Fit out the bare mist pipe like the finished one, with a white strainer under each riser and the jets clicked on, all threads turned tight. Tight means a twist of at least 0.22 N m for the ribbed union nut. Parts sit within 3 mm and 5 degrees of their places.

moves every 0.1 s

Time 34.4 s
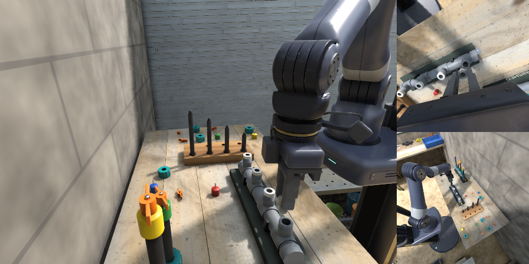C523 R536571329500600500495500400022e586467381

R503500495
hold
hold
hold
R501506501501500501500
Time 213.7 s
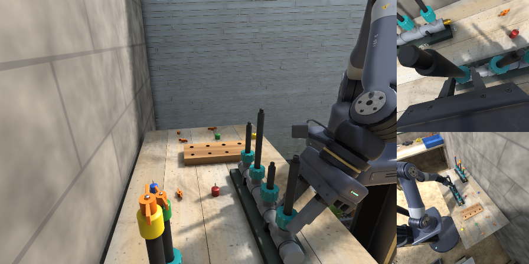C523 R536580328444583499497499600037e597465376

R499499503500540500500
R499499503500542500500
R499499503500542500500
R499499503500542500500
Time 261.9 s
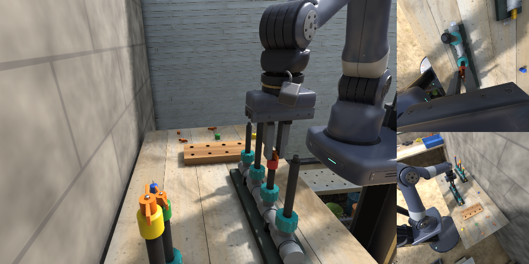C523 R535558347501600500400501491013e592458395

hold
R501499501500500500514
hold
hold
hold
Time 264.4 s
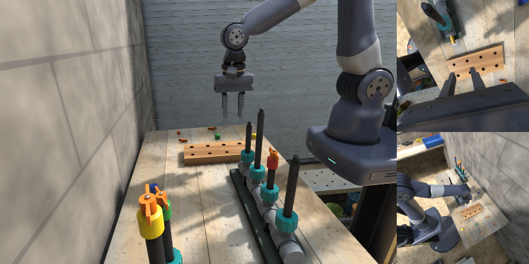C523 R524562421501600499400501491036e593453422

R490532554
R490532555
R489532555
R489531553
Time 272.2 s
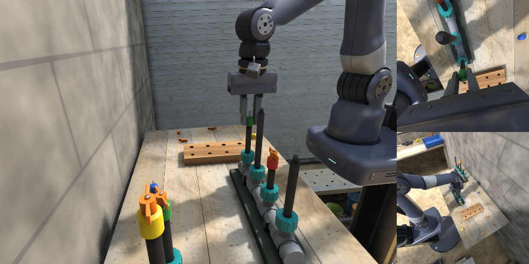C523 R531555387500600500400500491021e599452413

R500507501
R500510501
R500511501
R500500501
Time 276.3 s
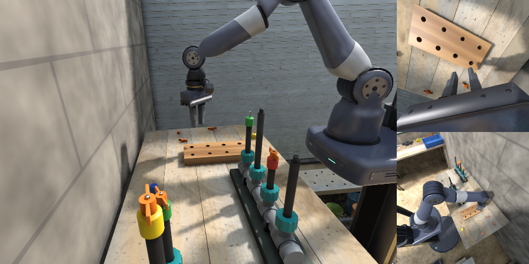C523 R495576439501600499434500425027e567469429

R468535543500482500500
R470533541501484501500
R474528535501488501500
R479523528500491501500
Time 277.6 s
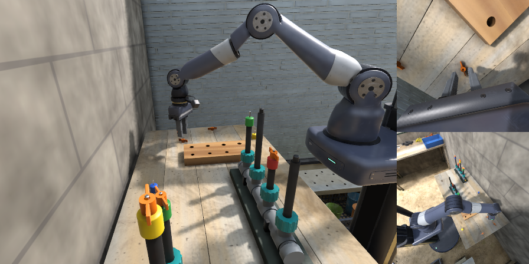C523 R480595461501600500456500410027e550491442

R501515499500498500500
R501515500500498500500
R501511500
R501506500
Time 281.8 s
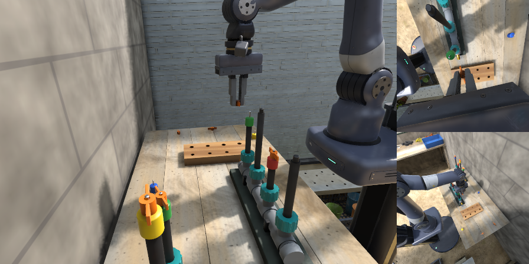C523 R526543395501600500401501483013e599451416

R525487468500509500500
R516499480500505499500
R507507491499503499500
R502507498
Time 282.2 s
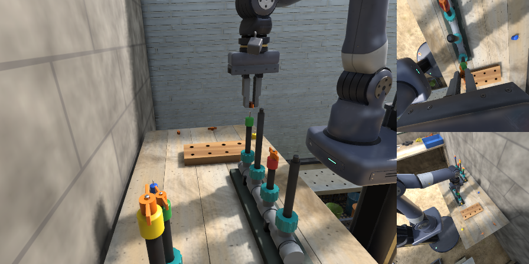C523 R531543387501600500400501491013e604450414

hold
hold
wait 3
R499500501
hold
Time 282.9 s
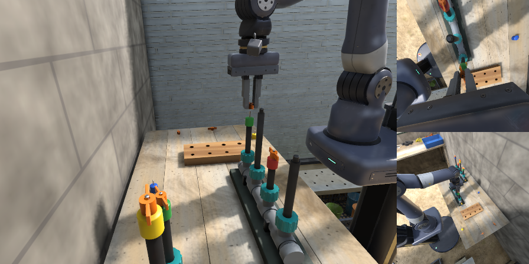C523 R531544387501600500400501491013e603450414

hold
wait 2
R501501501
R501503501500500501500
R501505501
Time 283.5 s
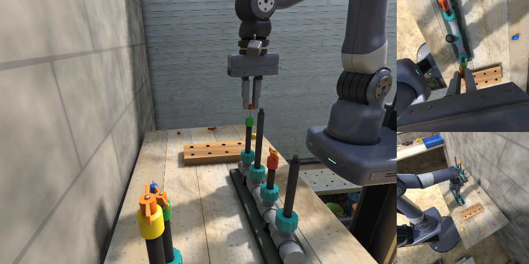C523 R531545387501600500400501491013e603450414

R500504501
R500504501
R500504501
R501505501
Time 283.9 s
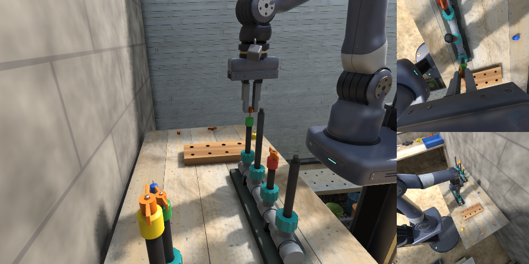C523 R531546387500600500400500491013e603450414

R501505501
R500504500
R500504500
R500504501
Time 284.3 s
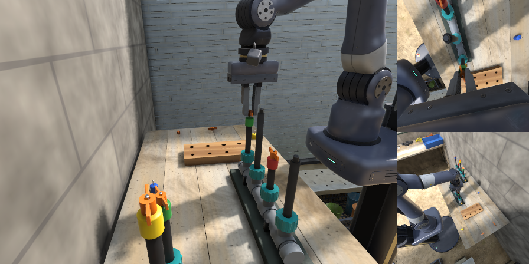C523 R531549387501600500400501491013e602451414

R501504501
hold
hold
R500500500
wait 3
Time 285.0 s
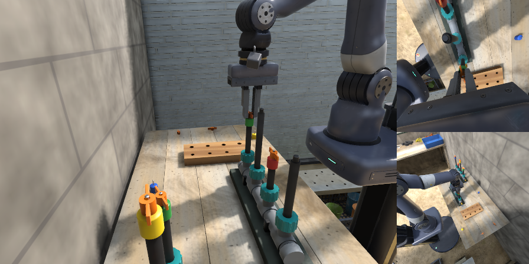C523 R531550387501600500400501491013e601451413

R500500501500500500514
hold
hold
hold
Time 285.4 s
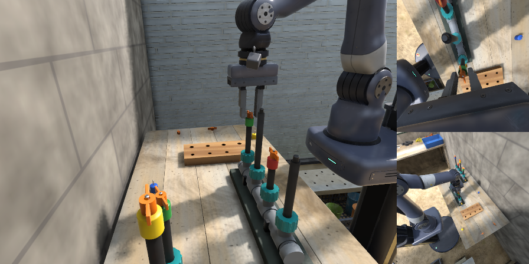C523 R531550387501600500400501491027e601451413

R501496501
R501489501
R498482500500500500509
R493476499
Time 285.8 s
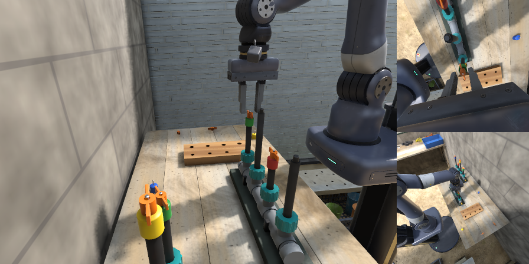C523 R531546387500600500400500491033e603450414

R483481498
R470495497
R459512495
R453524494
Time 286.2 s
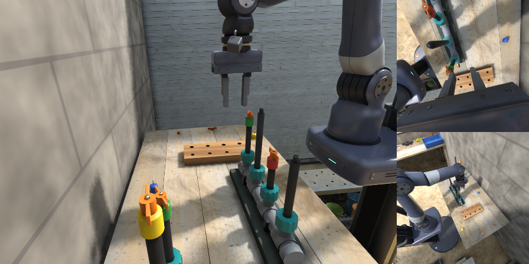C523 R518543386501600500400501491036e593454411

R452531494
R452533494
R453534494
R453534494
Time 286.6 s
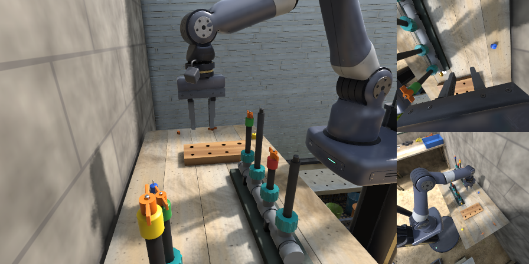C523 R497557384501600500400501491036e572466406

R453534494
R452535494
R454535494
R457536494
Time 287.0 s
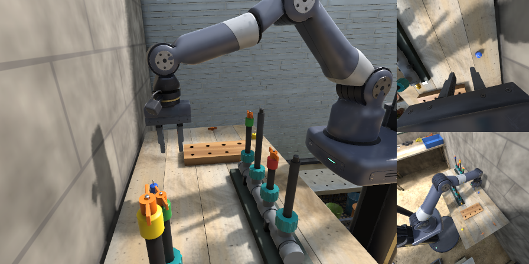C523 R477573382502600500400502491036e554486403

R464535495
R473533497
R484525499
R493517499
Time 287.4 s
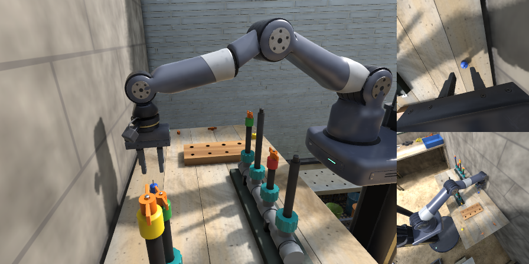C523 R465587381501600500400501491036e544505401

R498509500
R500503500
hold
hold
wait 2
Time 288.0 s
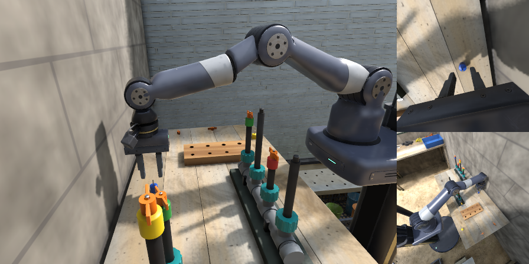C523 R464589380501600500400501491036e543506401

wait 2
R502507501
R502516501
R501522501
R501523500
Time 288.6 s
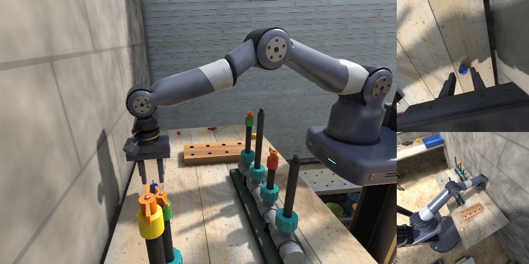C523 R464596380501600500400501491036e542509400

R501518501
R501511501
R501504501
hold
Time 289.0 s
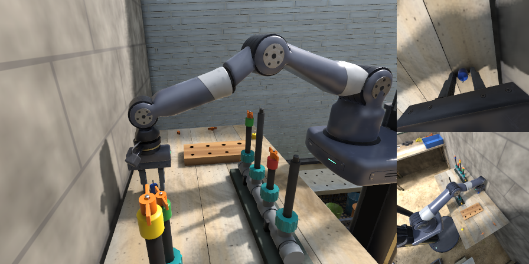C523 R465601381501600500400501491036e541512400

hold
R500499500500500500476
hold
R501499501
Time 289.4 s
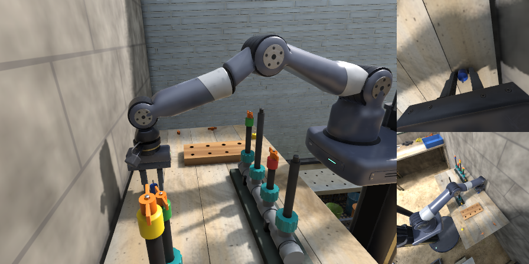C523 R464601380501600500400501491027e541512400

hold
hold
hold
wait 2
R501493500
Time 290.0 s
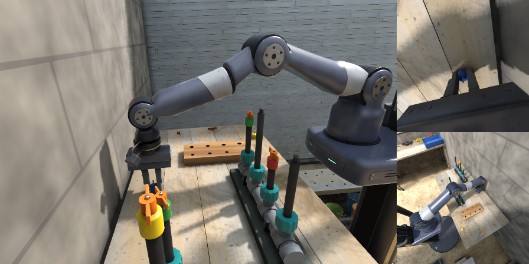C523 R465601380501600500400501491021e541512400

R503485499
R512475493
R522469487
R532465480
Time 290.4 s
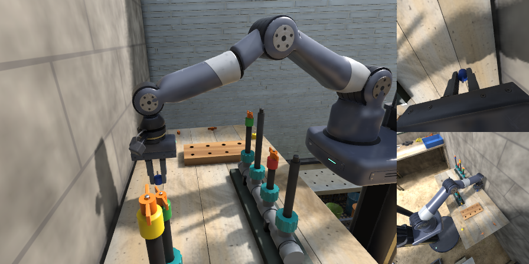C523 R471590376501600500400501491021e545502399

R538466476
R541466473
R542467473
R542467473
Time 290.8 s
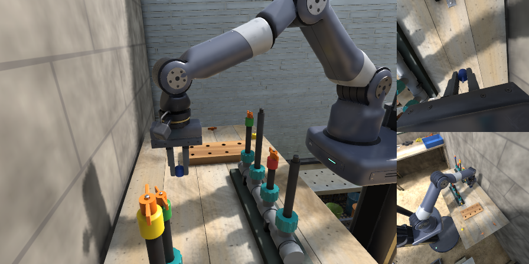C523 R488576363500600500400500491021e558484394

R542466474
R542467474
R542466473
R542467474
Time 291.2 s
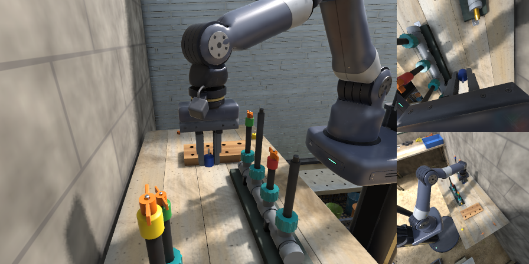C523 R505561351500600501400500491021e571472391

R542467474
R542466473
R541467474
R542468474
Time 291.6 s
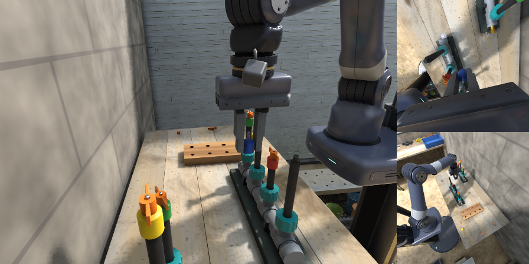C523 R522547338500600501400500491021e584464389

R541472474
R536481477
R528492483
R517501490
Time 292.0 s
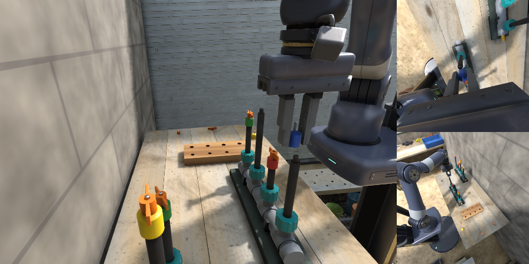C523 R536541328500600501400501491021e592461388

R508506496
R502506500
hold
R500500501
hold
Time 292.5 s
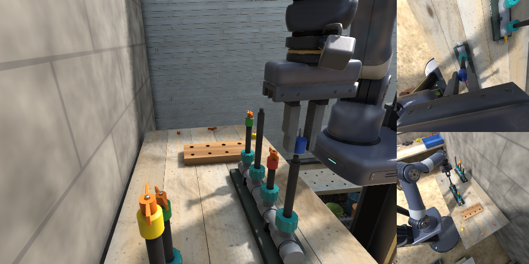C523 R537543327501600501400501491021e593461387

hold
R500501501
R500503501
R500505501
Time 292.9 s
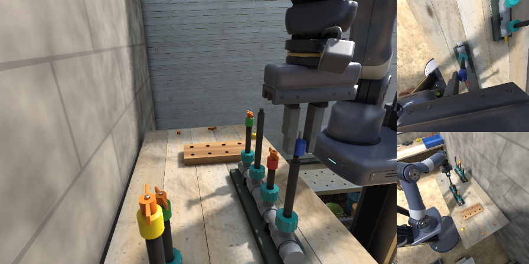C523 R537544327501600501400501491021e592461387

R500505501
R501504501
R501504502
R501505501
